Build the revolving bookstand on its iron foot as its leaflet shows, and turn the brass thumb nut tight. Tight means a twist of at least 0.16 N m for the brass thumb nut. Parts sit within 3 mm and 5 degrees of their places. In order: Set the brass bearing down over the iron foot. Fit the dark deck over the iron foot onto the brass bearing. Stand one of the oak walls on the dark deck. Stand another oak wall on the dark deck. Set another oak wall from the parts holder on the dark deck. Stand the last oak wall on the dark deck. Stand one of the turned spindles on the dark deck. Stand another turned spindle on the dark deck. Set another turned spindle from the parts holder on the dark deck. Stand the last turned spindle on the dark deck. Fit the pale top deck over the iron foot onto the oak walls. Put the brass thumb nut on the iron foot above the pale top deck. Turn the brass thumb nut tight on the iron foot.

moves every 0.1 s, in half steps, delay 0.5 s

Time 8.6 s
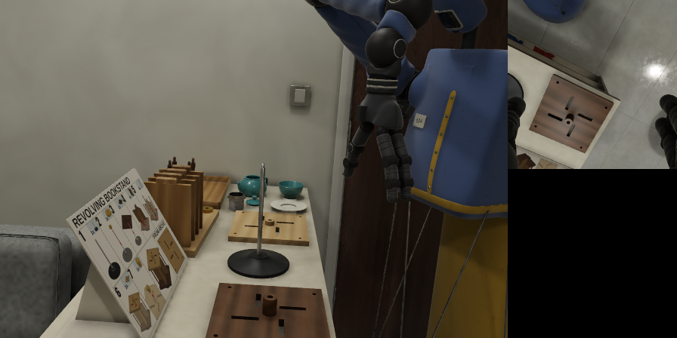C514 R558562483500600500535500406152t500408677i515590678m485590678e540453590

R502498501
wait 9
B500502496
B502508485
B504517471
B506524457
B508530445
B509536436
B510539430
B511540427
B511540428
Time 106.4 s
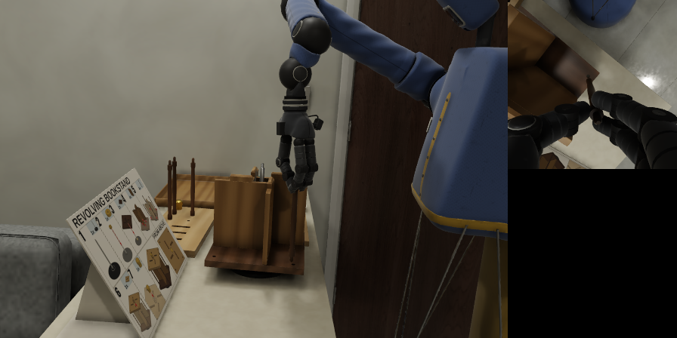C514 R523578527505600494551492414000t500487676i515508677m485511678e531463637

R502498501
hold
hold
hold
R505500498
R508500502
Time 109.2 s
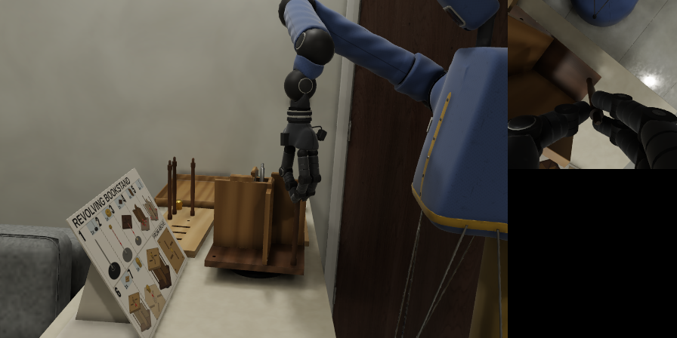C514 R525585528503600494551493414000t500487676i515508677m485511678e529467637

hold
R501490498i500499500
R501468498
R503440499t500501500e517466510
R503408499t500504499i500498500m500498500e528446511
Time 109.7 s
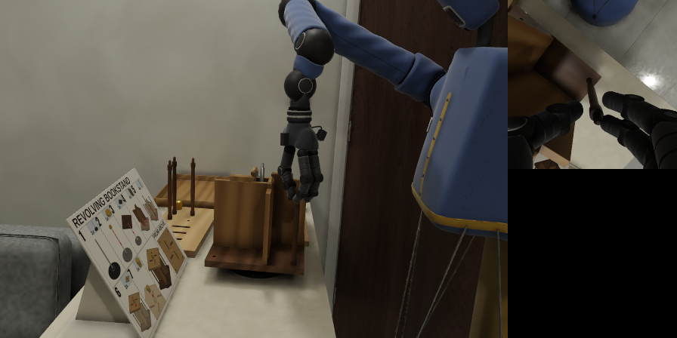C514 R525585528503600494551493414022t500477677i515522678m485521678e529467637

R498386504500502500500t500501500i500499500m500500501e535438516
R489382515500504500500e537438526
R479402532501508498500e541438535
R461442557501512498500e542444543
R449482573501516498500e525472556
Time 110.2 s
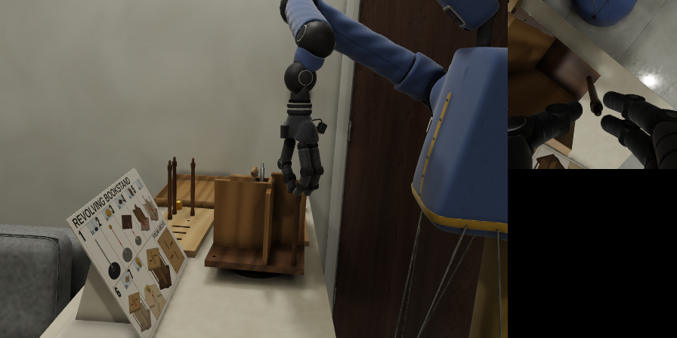C514 R525578528503600494551493414022t500477676i515522678m485521677e531463638

R444508578500518500500
R444520578502518501500
R444522578502518501500
R448522575502518501500
R448522575502518501500e500518553
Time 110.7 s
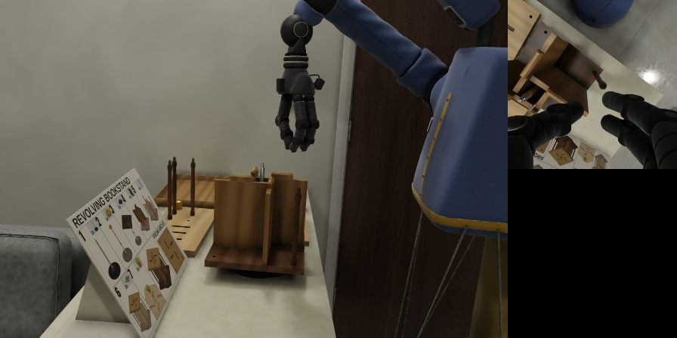C514 R520553536503600494546493411020t500478676i515521678m485522678e542446646

R448522575502518501500e502518549
R445522576502518501500e499522550
R445524576502518501500e498524547
R445522576502518501500e499522546
R445522576502516501500e500524544
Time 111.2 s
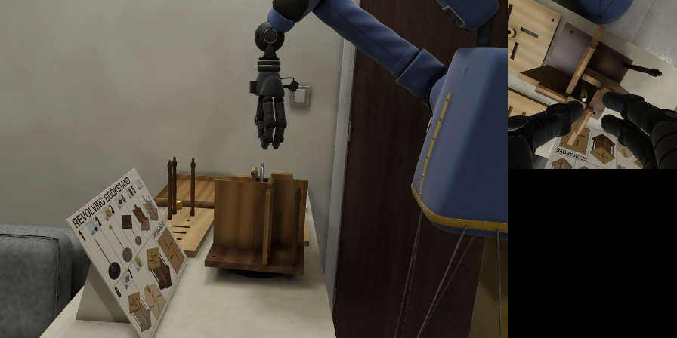C514 R504557558503600493530493405021t500478676i515521678m485522678e542450664

R445522576502516501500e500524542
R447522577502518501500e501524540
R447522577502518501500e500524538
R445520576501518503500e499524535
R445522576501518503500e499526530
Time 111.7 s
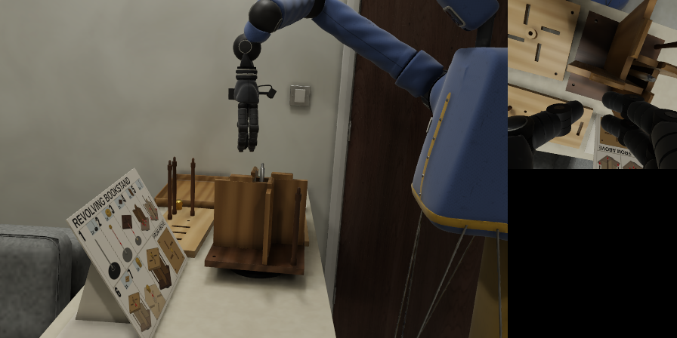C514 R490564580502600494514493401021t500478676i515521678m485522678e543455677

R446522574502518501500e498526528
R445522576502518501500e494528522
R445520576502518501500e494526522
R447522577502518501500e495528520
R446522574501518503500e494528517
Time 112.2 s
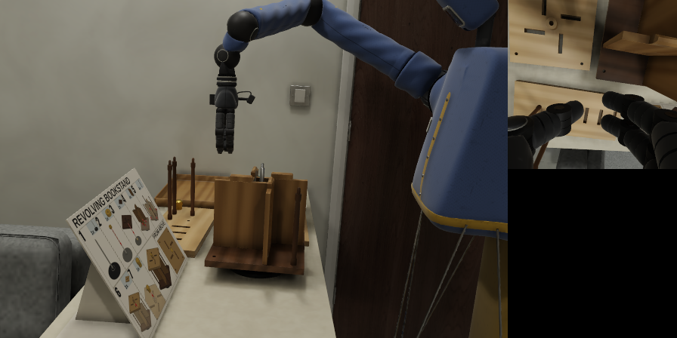C514 R474571602501600494497494400021t500478676i515521678m485522678e543461688

R446522574502516501500
R450518570502516501500
R461514557501514503500
R473510538501510503500
R488502516
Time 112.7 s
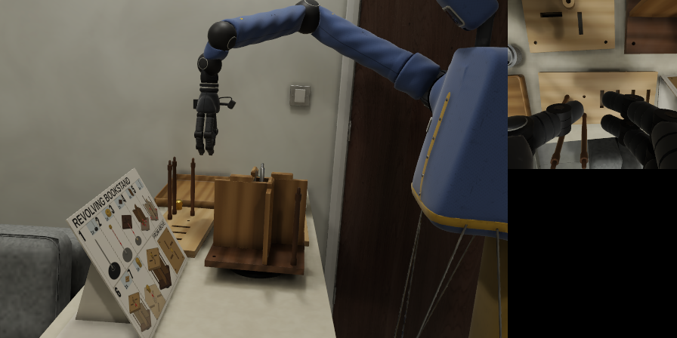C514 R459578623501600494481494402021t500478676i515521678m485522678e543467695

hold
hold
hold
hold
hold
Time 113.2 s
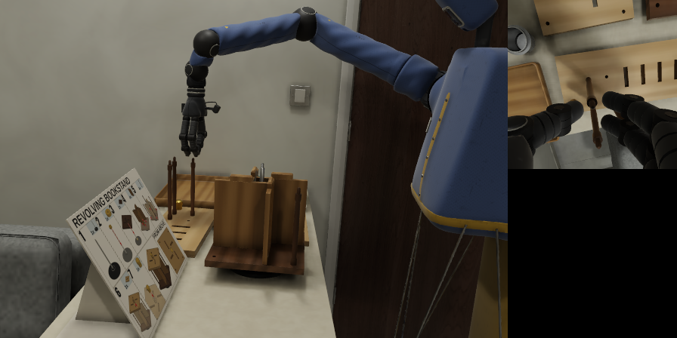C514 R447583641500600494468494406021t500478676i515521678m485522678e542473698

R504496495
hold
hold
hold
R502510496m500499499
R502524496
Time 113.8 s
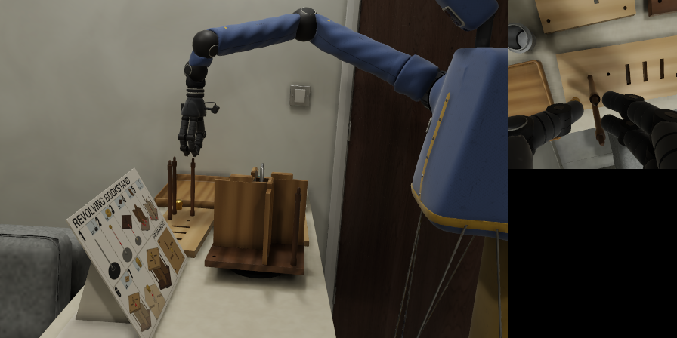C514 R447583641499600494467494406021t500478676i515521678m485522678e542473698

R501534498
R503534499e488520497
R503532497
R503526497t500504500i500497500m500497500
R503514499i500496500
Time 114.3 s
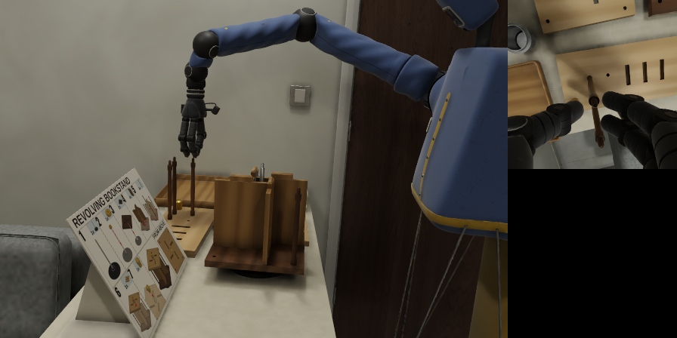C514 R447585641499600494467495406020t500478676i515521678m485521678e542474698

R501502498t500504500i500496500m500496500
Rt500504500i500496500m500496500
Rt500504500i500496500
Rt500504500i500496500m500496500
Rt500504500i500496500m500496500
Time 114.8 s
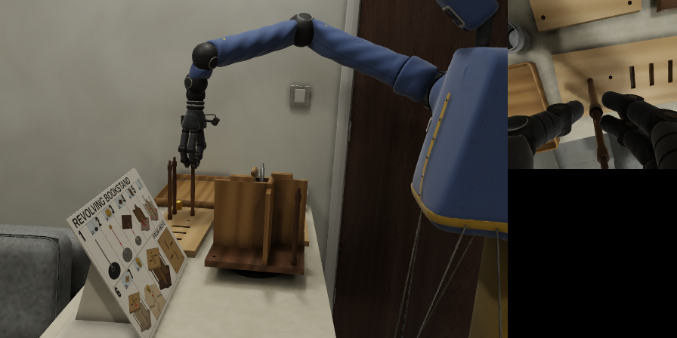C514 R447594641499600495467495406017t500480676i515520678m485519678e540478699

Rt500504500i500496500
Rt500499500i500495500m500501500
Ri500495500
Ri500494500
Rt500506498i500499499m500497499
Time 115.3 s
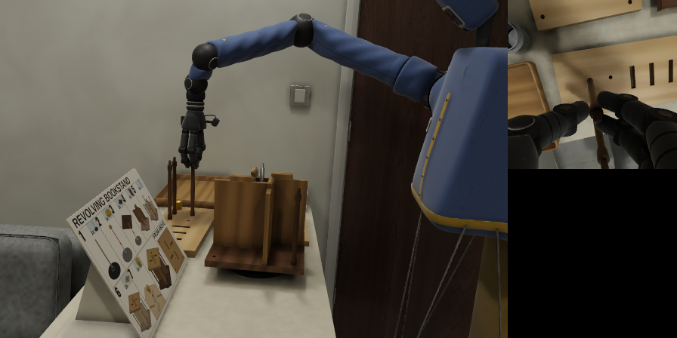C514 R447594641499600495467495406006t500485676i515514678m485514678e540478699

Rt500510497i500497497m500494498
Rt500510497i500496497m500492498
R503494497t500506498i500496498m500493498
R503478499i500498500
R503460495i500499500m500492497
R505446480500498500500i500501500
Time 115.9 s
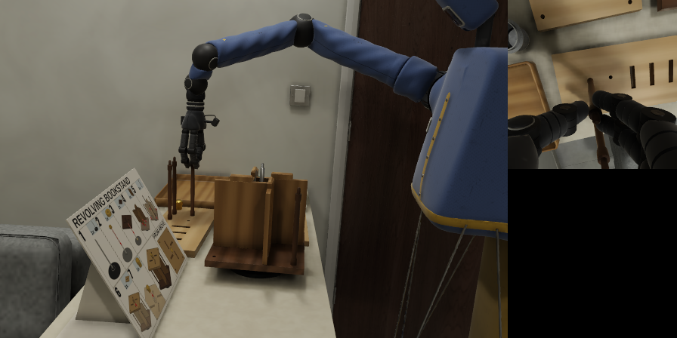C514 R447594641499600495467495406004t500485677i515509679m485515678e540478699

R508444459501494498500
R511458424501488498500e488476450
R515476390500482500500e478484437
R518486376500478500500e475492431
R518492376500478500500e472498428
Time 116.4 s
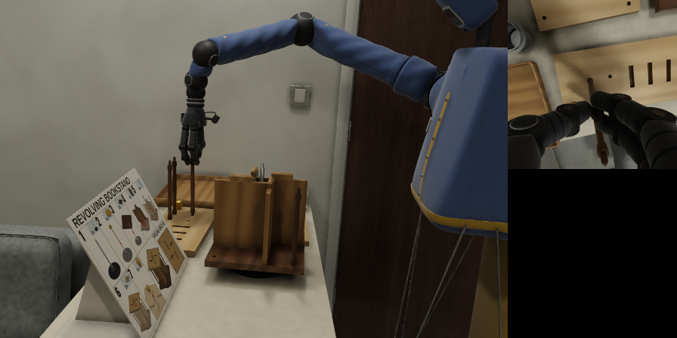C514 R447590641499600494467494406000t500488676i515507677m485515678e541477699

R519492377498478499500e473500426
R519492377498478499500e476500423
R519492377497478501500e476502418
R518492376497478501500e479502416
R518492376497478501500
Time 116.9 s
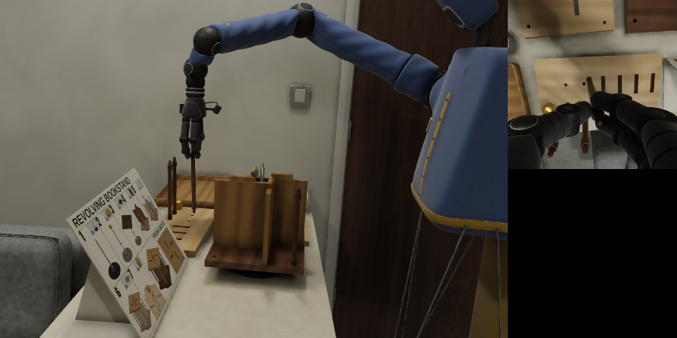C514 R450581619500600494480494402000t500488676i515507676m485515678e538470686

R518492376498478499500
R519492377500480500500
R519492377499480502500e490502403
R524492381497478501500i500501501m500491497e495500405
R531492389498478499500e498502413
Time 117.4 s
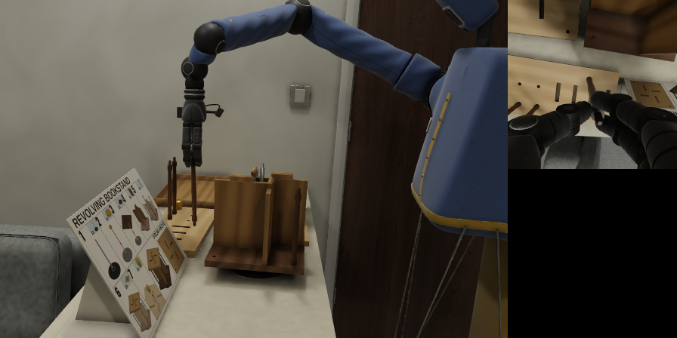C514 R454580586501600493500493400000t500488676i515507676m485515678e532468665

R545496408498480499500e500502438
R559496430497482501500
R559498459497486501500
R548496478498490499500
R526498492t500506497m500490496
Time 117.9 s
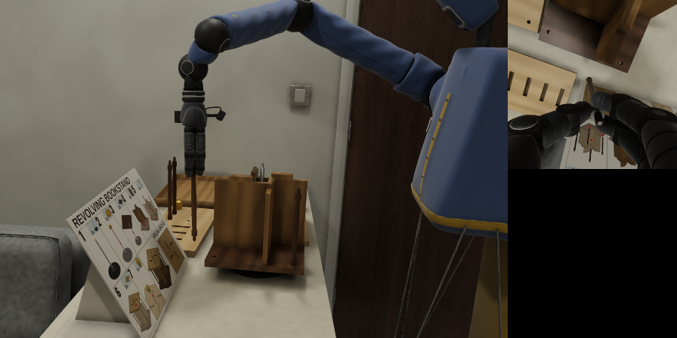C514 R458578553503600493520493402000t500488676i515507676m485515678e529468639

R511498496m500491496
R503498499500500500500t500505498
hold
hold
R504498500
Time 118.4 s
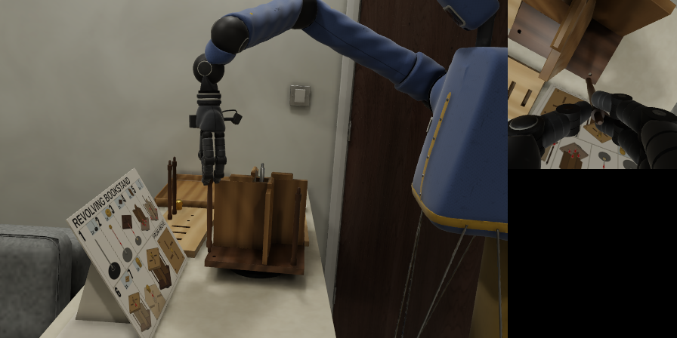C514 R471578536504600493535492407000t500488676i515508677m485514678e530466631

R508500502
R508500502
R508502502
R506506501
R504508500
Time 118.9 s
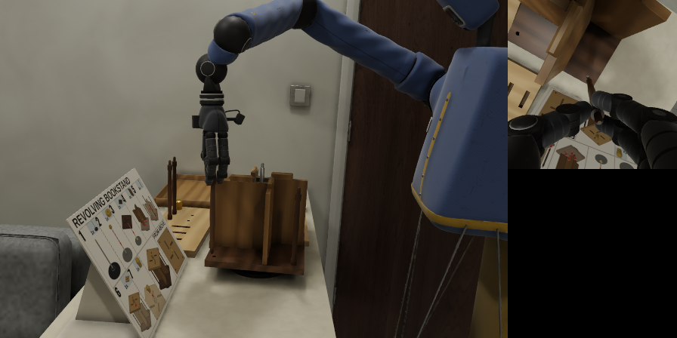C514 R472578536504600493535492407000t500488676i515508677m485514678e530466631

R501510498
R501510498
R503510499
R503510499
R503512499t500507497i500499500m500491497
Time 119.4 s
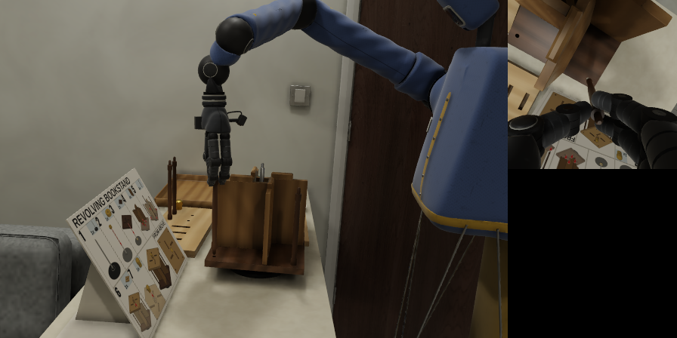C514 R473579536504600493535492407000t500488676i515508677m485514678e529467633

R502496496t500508496i500496498m500493498
R502490496
Rt500508497
hold
hold
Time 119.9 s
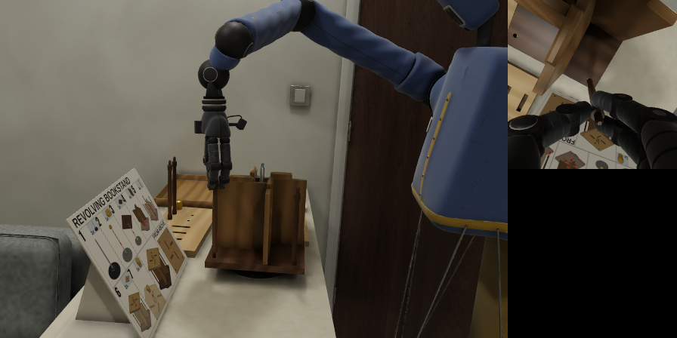C514 R473581536504600492535492407000t500488676i515508677m485513677e529468633

hold
Rt500505498i500498499m500495499
R501494498
R502484496
R503478497
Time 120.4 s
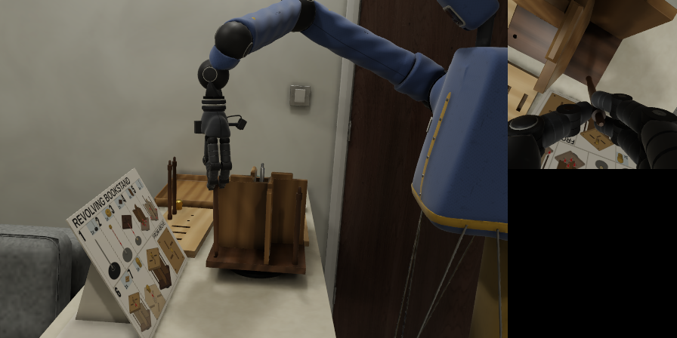C514 R473581536504600493535492407000t500489676i515508677m485513677e529468633

R503484499
hold
hold
hold
hold
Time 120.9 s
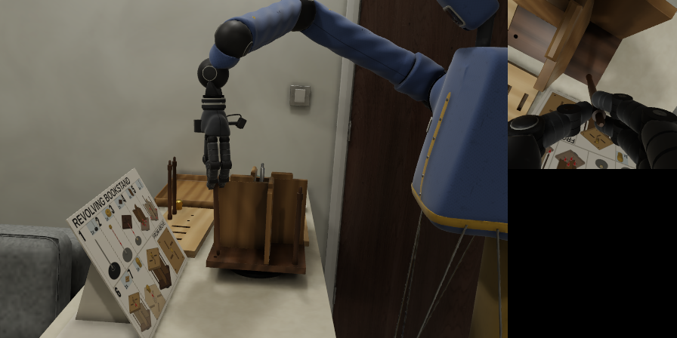C514 R473580536504600493535492407000t500489676i515508677m485514678e529468632

hold
hold
hold
hold
R499498497
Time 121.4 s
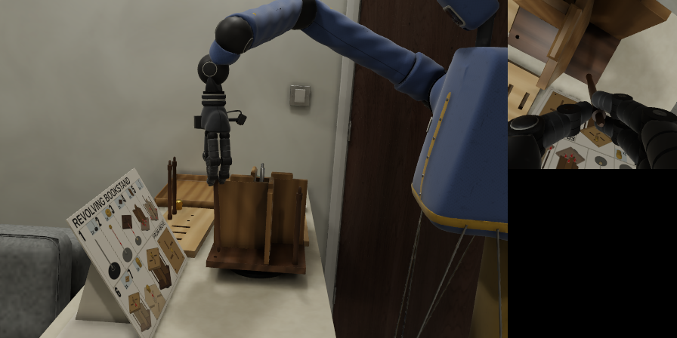C514 R473578536504600493535492407000t500489676i515508677m485514678e529467632

R496498494
R493500492
R493500492
R496504494
R502506496
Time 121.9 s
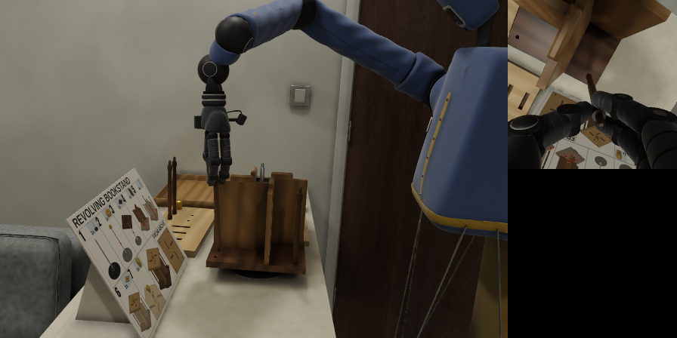C514 R473578536504600493535492407000t500489676i515508677m485514678e529467632

R503508499
R503510499
R503510499
R503510499
R504506500499500502500
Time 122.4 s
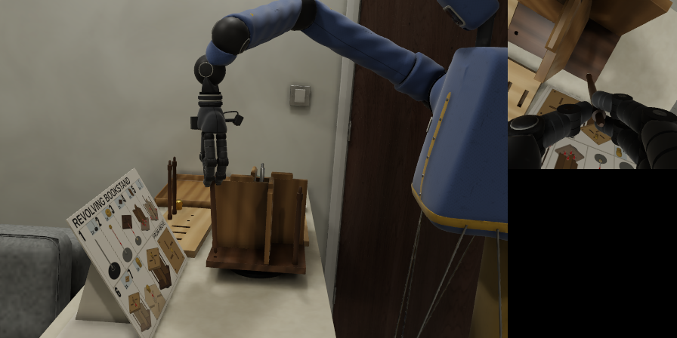C514 R471579535504600493535492407000t500489676i515508677m485514678e529468630

R508504502498500504500
R510502502497500505500
R509502504
R509502504498500504500
R510504502498500504500
